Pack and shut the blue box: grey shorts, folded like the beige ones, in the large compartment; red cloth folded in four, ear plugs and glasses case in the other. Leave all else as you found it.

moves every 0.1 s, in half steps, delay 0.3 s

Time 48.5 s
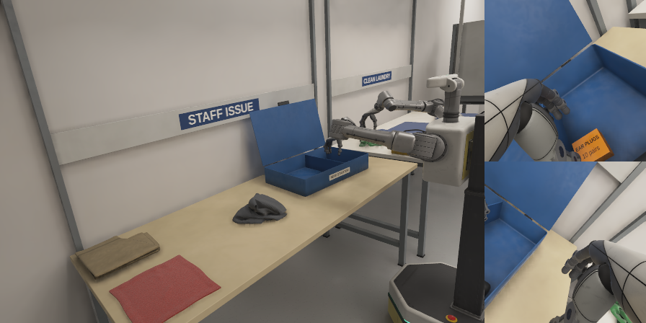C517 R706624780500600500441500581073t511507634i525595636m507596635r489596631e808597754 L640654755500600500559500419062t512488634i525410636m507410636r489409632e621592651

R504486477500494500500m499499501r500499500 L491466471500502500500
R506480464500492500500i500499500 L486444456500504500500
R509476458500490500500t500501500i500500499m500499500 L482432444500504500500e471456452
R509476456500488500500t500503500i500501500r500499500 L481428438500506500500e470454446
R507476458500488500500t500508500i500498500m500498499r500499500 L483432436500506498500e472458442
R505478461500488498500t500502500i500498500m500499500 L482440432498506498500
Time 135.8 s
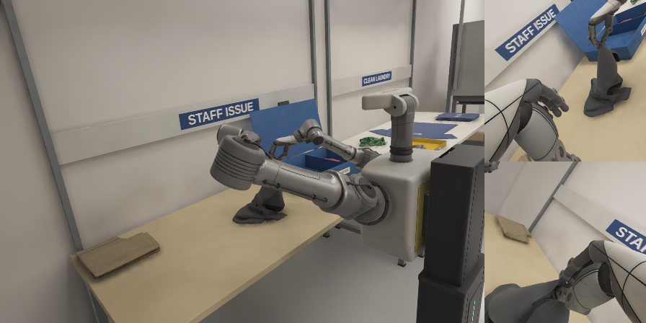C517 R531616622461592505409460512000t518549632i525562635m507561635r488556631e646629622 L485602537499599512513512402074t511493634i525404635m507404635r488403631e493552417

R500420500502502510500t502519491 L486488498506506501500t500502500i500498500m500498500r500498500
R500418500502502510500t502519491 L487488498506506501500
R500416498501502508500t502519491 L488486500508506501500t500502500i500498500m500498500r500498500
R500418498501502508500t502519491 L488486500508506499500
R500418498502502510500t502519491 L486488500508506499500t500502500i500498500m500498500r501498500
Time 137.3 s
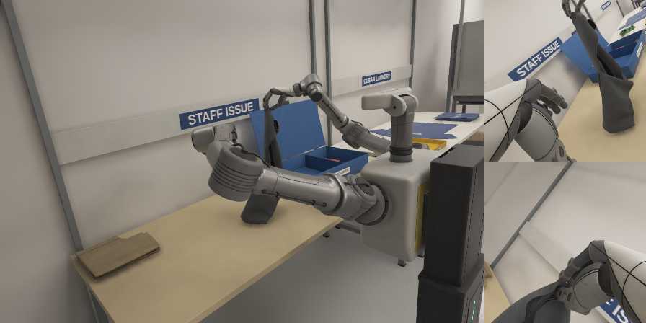C517 R527550622441580512422439516000t518549632i525562635m507561635r488556631e631594623 L471593538502595532495532405091t510502634i525395635m507396635r489395632e492556414

R504416497504502510500t502519491 L487486504508506499500
R504418497502502510500t502519491 L489486504506506499500t500501500i499499500m500498500r500498500
R504418499501504508500t502519491 L489488506506506501500e495494519
R506426501501504508500t502519491 L491486506506506501500t500501500i500498500
R506442499501502508500t502519491 L493488505506504499500i500499500m500499500
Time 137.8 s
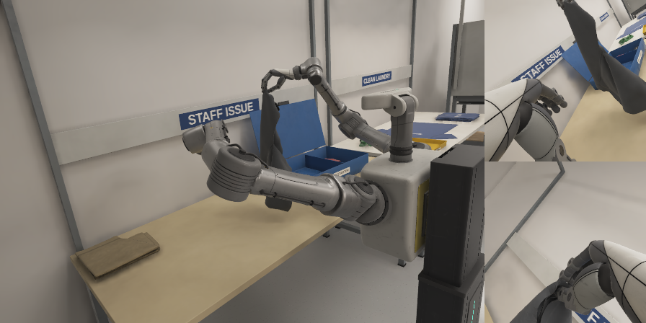C517 R526529622435575515427434516000t518549632i525562635m507561635r488556631e626581620 L466589539505592538490538408096t509505634i525393635m507393635r489393632e491557416

R506462499t502519491 L496494503
R504482499t502519491
Rt502519491 L504496499500500502500
Rt502519491
Rt502519491
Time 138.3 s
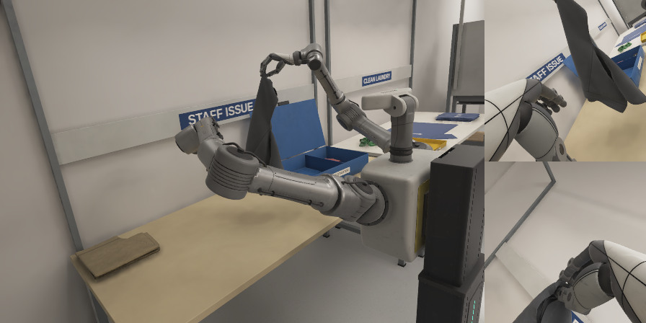C517 R526513622432571516431430517000t518549632i525562635m507561635r488556631e623570615 L463587541507591542487542410099t509507634i525391635m506392635r489391632e490557418

Rt502519491
Rt502519491
R506498499t502519491 L504498499
R508498499t502519491
Rt502519491
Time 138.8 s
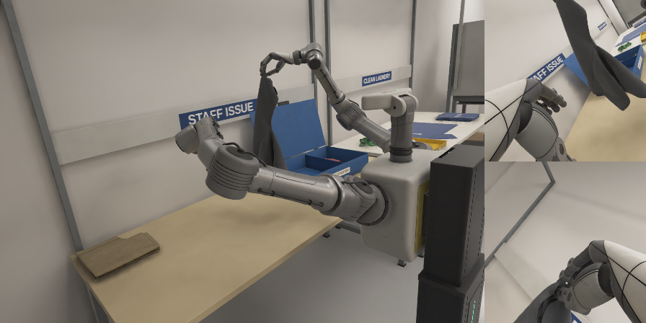C517 R526512622431571517431429517000t518549632i525562635m507561635r488556631e623570615 L463587541506591542486542411099t509507634i525391635m506391635r489391632e490557418

Rt502519491
Rt502519491
R504496499t502519491 L504498499
Rt502519491
Rt502519491
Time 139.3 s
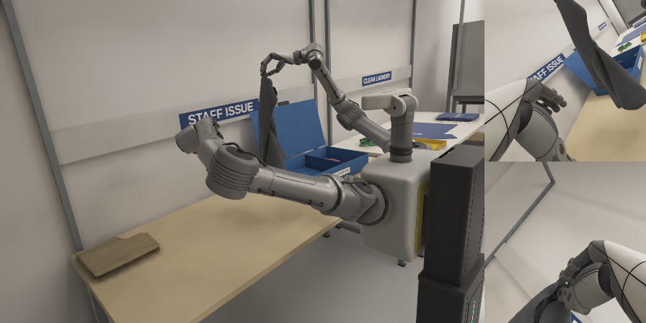C517 R526512622431571517431429517000t518549632i525562635m507561635r488556631e623570616 L463587541506591542486542411099t509507634i525391635m506391635r489391632e490557418

Rt502519491
Rt502519491
Rt502519491
Rt502519491
Rt502519491
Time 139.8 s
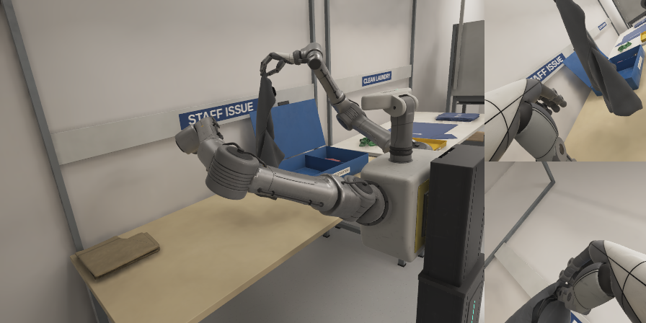C517 R526512622431571517431429517000t518549632i525562635m507561635r488556631e623570615 L463587541506591542486542410099t509507634i525391635m506391635r489391632e490557418

Rt502519491
Rt502519491
Rt502519491
Rt502519491
Rt502519491
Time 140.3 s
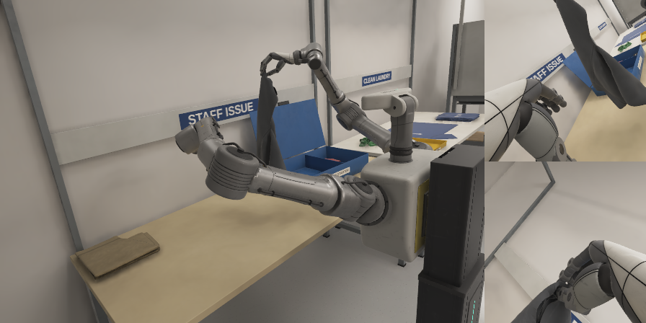C517 R526512622431571517431429517000t518549632i525562635m507561635r488556631e623570615 L463587541506591542486542411099t509507634i525391635m506391635r489391632e490557418

Rt502519491
Rt502519491
Rt502519491
Rt502519491
Rt502519491
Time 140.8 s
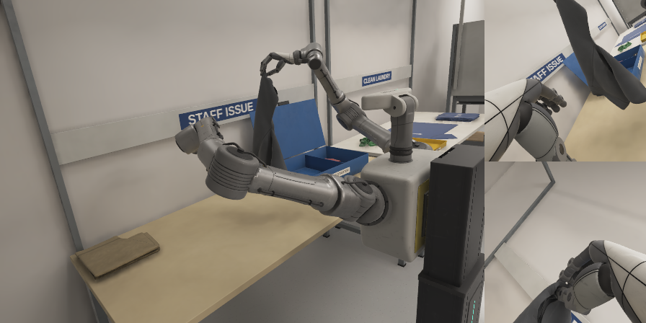C517 R526512622431571517431429517000t518549632i525562635m507561635r488556631e623570615 L463587541506591542486542411099t509507634i525391635m506391635r489391632e490557418

Rt502519491
Rt502519491
Rt502519491
Rt502519491
Rt502519491
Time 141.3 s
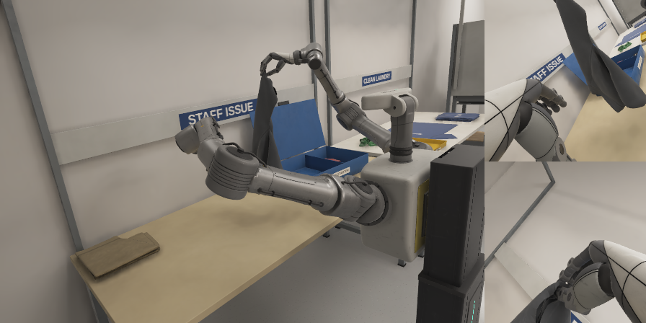C517 R526512622431571517431429517000t518549632i525562635m507561635r488556631e623570615 L463587541506591542486542411099t509507634i525391635m506391635r489391632e490557418

Rt502519491
Rt502519491
Rt502519491
Rt502519491
Rt502519491
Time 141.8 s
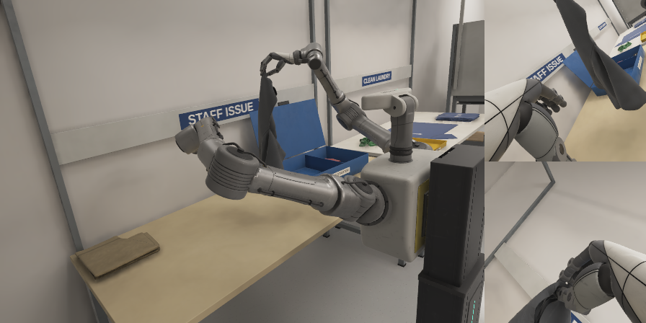C517 R526512622431571517431429517000t518549632i525562635m507561635r488556631e623570615 L463587541506591542486542411099t509507634i525391635m506391635r489391632e490557418

Rt502519491
Rt502519491
Rt502519491
Rt502519491
Rt502519491
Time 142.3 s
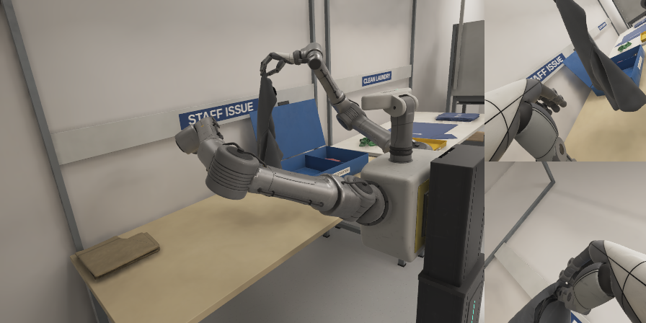C517 R526512622431571517431429517000t518549632i525562635m507561635r488556631e623570615 L463587541506591542486542411099t509507634i525391635m506391635r489391632e490557418

Rt502519491
Rt502519491
Rt502519491
Rt502519491
Rt502519491
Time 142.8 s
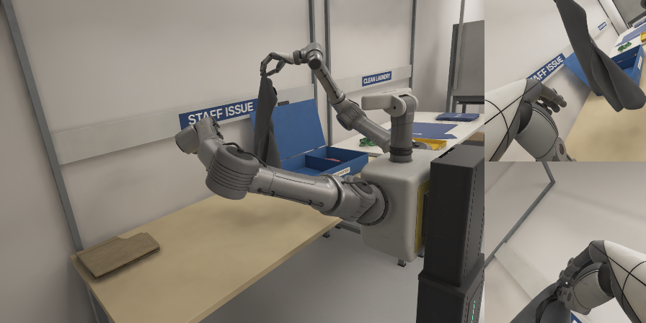C517 R526512622431571517431429517000t518549632i525562635m507561635r488556631e623570615 L463587541506591542486542411099t509507634i525391635m506391635r489391632e490557418

Rt502519491
Rt502519491
Rt502519491
Rt502519491
Rt502519491
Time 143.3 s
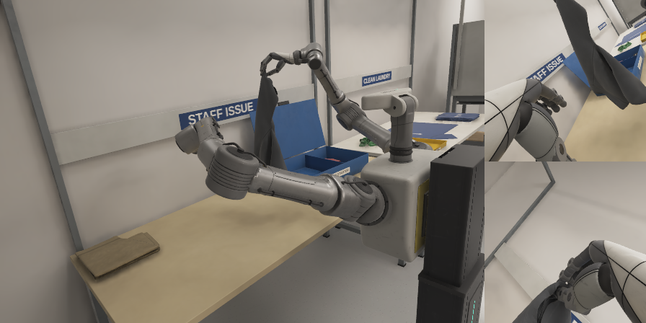C517 R526512622431571517431429517000t518549632i525562635m507561635r488556631e623570615 L463587541506591542486542411099t509507634i525391635m506391635r489391632e490557418

Rt502519491
Rt502519491
Rt502519491
Rt502519491
Rt502519491
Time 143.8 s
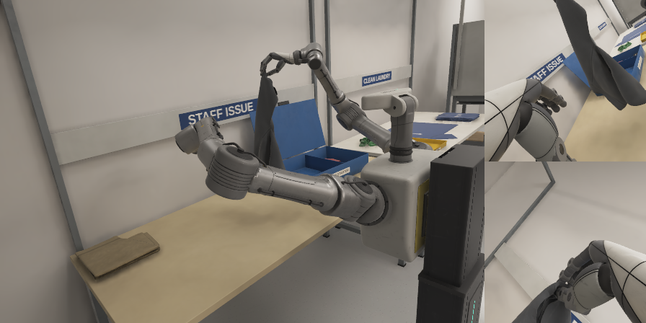C517 R526512622431571517431429517000t518549632i525562635m507561635r488556631e623570615 L463587541506591542486542411099t509507634i525391635m506391635r489391632e490557418

Rt502519491
Rt502519491
Rt502519491
Rt502519491
Rt502519491
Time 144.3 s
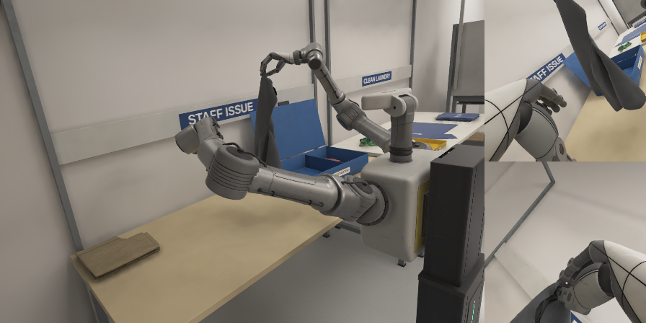C517 R526512622431571517431429517000t518549632i525562635m507561635r488556631e623570615 L463587541506591542486542411099t509507634i525391635m506391635r489391632e490557418

Rt502519491
Rt502519491
Rt502519491
Rt502519491
Rt502519491
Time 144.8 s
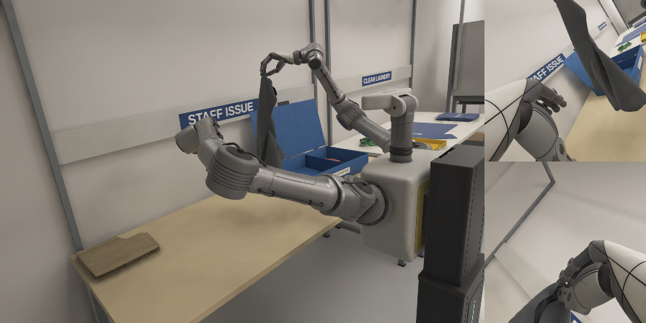C517 R526512622431571517431429517000t518549632i525562635m507561635r488556631e623570615 L463587541506591542486542411099t509507634i525391635m506391635r489391632e490557418

Rt502519491
Rt502519491
Rt502519491
Rt502519491
Rt502519491
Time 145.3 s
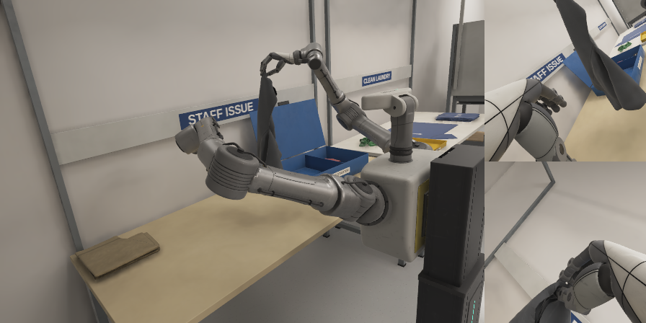C517 R526512622431571517431429517000t518549632i525562635m507561635r488556631e623570615 L463587541506591542486542411099t509507634i525391635m506391635r489391632e490557418

Rt502519491
Rt502519491
Rt502519491
Rt502519491
Rt502519491
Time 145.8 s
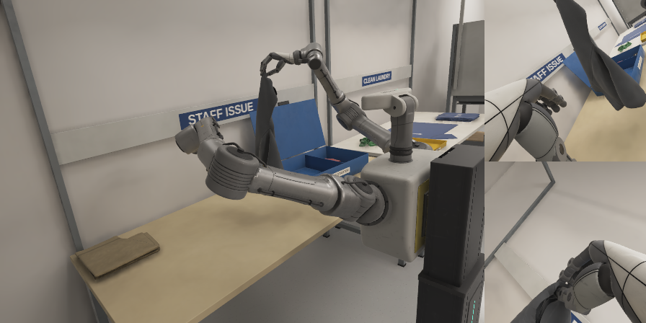C517 R526512622431571517431429517000t518549632i525562635m507561635r488556631e623570615 L463587541506591542486542411099t509507634i525391635m506391635r489391632e490557418

Rt502519491
Rt502519491
Rt502519491
Rt502519491
Rt502519491
